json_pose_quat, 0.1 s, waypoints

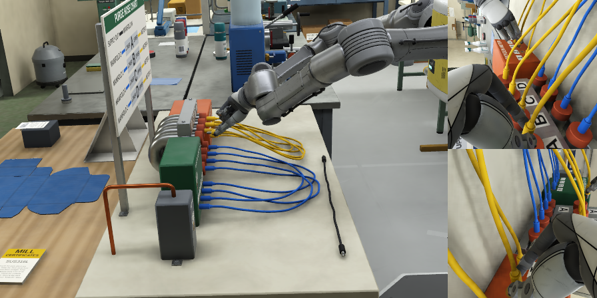R 783 -247 65, 77 -2 -64, -1 100 -4, 2, tips 16 36 135, 18 61 136, 7 48 67, -11 47 60. L 786 85 166, 72 2 -69, 2 100 4, 3, tips 16 -35 134, 17 -60 136, 7 -49 68, -11 -47 60. Base. Camera 703 1627 724, 4 -93 -37, -100 -2 -5
{"right": {"position": [0.783, -0.247, 0.065], "rotation": [0.422, -0.013, 0.906, -0.018], "gripper": 0.002, "thumb": [0.016, 0.036, 0.135], "index": [0.018, 0.061, 0.136], "middle": [0.007, 0.048, 0.067], "ring": [-0.011, 0.047, 0.060]}, "left": {"position": [0.786, 0.085, 0.166], "rotation": [0.393, 0.017, 0.919, 0.017], "gripper": 0.003, "thumb": [0.016, -0.035, 0.134], "index": [0.017, -0.060, 0.136], "middle": [0.007, -0.049, 0.068], "ring": [-0.011, -0.047, 0.060]}, "base": [0.000, 0.000, 0.000]}

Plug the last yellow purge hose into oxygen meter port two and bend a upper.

{"right": {"position": [0.789, -0.246, 0.054], "rotation": [0.429, -0.014, 0.903, -0.015], "gripper": 0.000, "thumb": [0.017, 0.051, 0.130], "index": [0.020, 0.046, 0.129], "middle": [0.007, 0.048, 0.068]}, "left": {"position": [0.792, 0.085, 0.154], "rotation": [0.384, 0.021, 0.923, 0.015], "gripper": 0.000, "thumb": [0.017, -0.050, 0.129], "index": [0.020, -0.045, 0.130]}, "base": [0.001, 0.000, 0.000]}
